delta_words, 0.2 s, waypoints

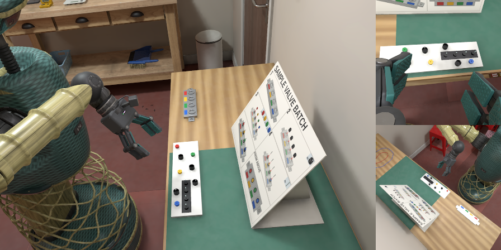R -181 612 676, 58 80 -13, -32 8 -94, 85. Base. Camera 766, -6 64 77, 99 10 0

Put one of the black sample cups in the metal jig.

R right 10 down 18 away 40 cw 7 tipleft 2 B500500500
